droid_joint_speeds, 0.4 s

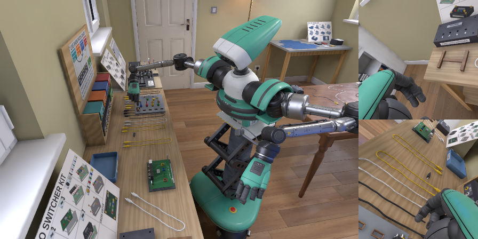R joints 68 87 -68 64 131 -82 -97, 421 -563 87, 1 1 -100, 39 92 1, 17, tips 15 25 124, 15 69 126, 6 43 74, -10 40 66, -21 39 59. L joints 68 112 -54 131 72 -61 54, 421 430 203, 1 0 -100, -92 -39 -1, 22, tips 15 -28 124, 24 -65 125, 7 -65 125, -10 -40 66, -21 -39 59. Torso joints 189. Base. Camera 855 728 805, -43 -72 -54, -86 51 1

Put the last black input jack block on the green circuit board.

[-0.10, -0.11, -0.03, -0.20, 0.04, 0.01, -0.21, 0.83, 0.000, 0.000, 0.000, 0.000, 0.000, 0.000, 0.000, 0.000, 0.000, 0.000, 0.000, 0.000, 0.000, 0.000, 0.000, 0.00, 0.00, 0.00, 0.00, 0.00, 0.00, 0.00, 0.77, 0.000, 0.000, 0.000, 0.000, 0.000, 0.000, 0.000, 0.000, 0.000, 0.000, 0.000, 0.000, 0.000, 0.000, 0.000, 0.000, 0.000, 0.000, 0.000]
